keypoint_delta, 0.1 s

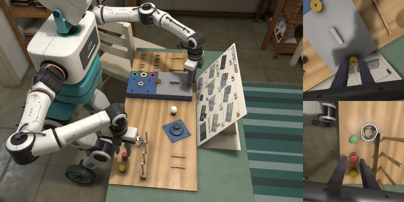R -134 978 545, 0 100 0, 97 0 -22, 37. L 185 975 939, 1 100 0, 48 -1 88, 26. Base. Camera 1049, -1 77 64, 100 2 0

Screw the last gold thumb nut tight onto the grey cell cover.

R500500500 L500500500484500521516500480 B500500500
